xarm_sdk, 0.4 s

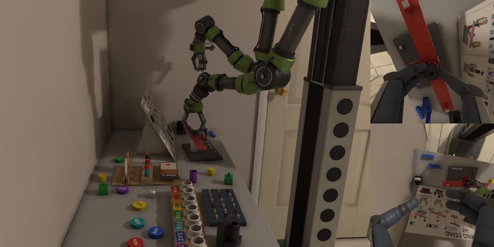R 370 -418 366, -1 0 -100, -26 97 0, 46, tips 0 -32 130, 12 31 131, -12 31 131. L 407 -191 117, -7 4 -100, 95 -31 -8, 22, tips 0 21 144, 12 -19 146, -12 -18 146. Base. Camera 586 1264 578, -9 -96 -28, -100 9 2
right.set_servo_cartesian([370.4, -418.5, 365.6, 179.8, -0.2, -165.0])
right.set_gripper_position(311)
right.move_thumb(0.0, -32.1, 129.6)
right.move_index(11.5, 31.2, 131.0)
right.move_middle(-11.5, 31.0, 131.1)
left.set_servo_cartesian([407.1, -191.1, 117.0, -175.6, -0.7, 72.1])
left.set_gripper_position(151)
left.move_thumb(0.0, 20.8, 144.4)
left.move_index(11.5, -19.1, 146.1)
left.move_middle(-11.5, -18.4, 146.2)
base.move(0.0, 0.0, 0.0)

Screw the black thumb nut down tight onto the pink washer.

right.set_servo_cartesian([370.2, -418.1, 365.7, 179.8, -0.2, -165.0])
right.move_thumb(0.0, -32.2, 129.8)
right.move_index(11.5, 31.3, 130.9)
right.move_middle(-11.5, 31.1, 131.0)
left.set_servo_cartesian([407.7, -191.2, 117.4, -176.3, -0.3, 47.7])
left.set_gripper_position(54)
left.move_thumb(0.0, 7.3, 140.3)
left.move_index(11.5, -10.0, 143.4)
left.move_middle(-11.5, -7.8, 142.7)
base.move(0.0, 0.2, 0.0)
